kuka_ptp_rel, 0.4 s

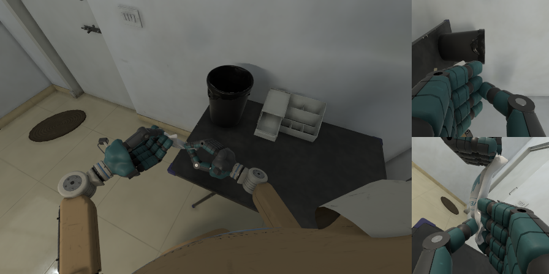R joints -15 2 87 112 -45 -69, 473 -120 867, 79 61 1, 43 -58 69, 0, tips 0 -16 180, 43 5 185, 14 5 185, -14 5 184, -43 5 184. L joints 0 0 98 84 -67 99, 487 0 985, 40 -91 -5, 2 -5 100, 0, tips 0 10 179, 43 -7 185, 14 -7 185, -14 -7 185, -43 -7 185. Torso joints 599. Camera 85 -26 1488, 55 -20 -81, -35 -94 0

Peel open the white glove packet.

R: PTP_REL {A1 0.39, A2 0.96, A3 -1.82, A4 2.27, A5 -0.56, A6 -1.86}
R: GRIP(0.6)
